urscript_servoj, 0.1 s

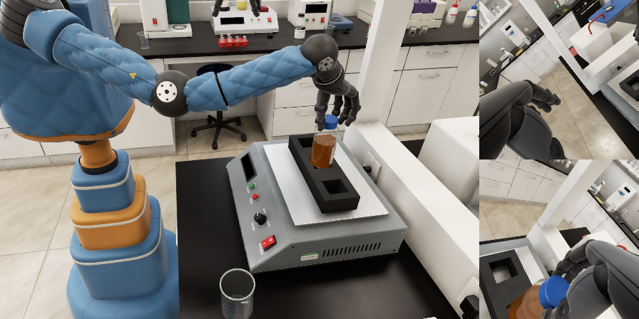R joints 62 28 -21 54 -128 77 150, 673 -350 1094, 0 -1 -100, 87 50 0, 45, tips 17 15 124, 26 76 125, 6 77 125, -15 77 121. L joints 104 13 -79 98 67 -98 81, 493 -8 1277, 0 0 -100, -100 0 0, 96, tips 17 13 122, 29 -106 123, 6 -107 125, -18 -107 121. Torso joints 486. Camera 328 -1026 1505, 14 79 -59, 99 -17 1
servoj([1.0901, 0.4847, -0.3630, 0.9394, -2.2331, 1.3491, 2.6142]) # right
rq_move(135) # right
set_thumb([0.017, 0.015, 0.124]) # right
set_index([0.026, 0.076, 0.125]) # right
set_middle([0.006, 0.077, 0.125]) # right
set_ring([-0.015, 0.077, 0.121]) # right
servoj([1.8102, 0.2351, -1.3706, 1.7187, 1.1607, -1.7158, 1.4105]) # left
rq_move(0) # left
set_thumb([0.017, 0.013, 0.122]) # left
set_index([0.029, -0.106, 0.123]) # left
set_middle([0.006, -0.107, 0.125]) # left
set_ring([-0.018, -0.107, 0.121]) # left
set_torso([0.486])

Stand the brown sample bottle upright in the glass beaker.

rq_move(156) # right
set_thumb([0.017, 0.019, 0.124]) # right
set_index([0.026, 0.071, 0.125]) # right
set_middle([0.006, 0.072, 0.125]) # right
set_ring([-0.015, 0.072, 0.121]) # right
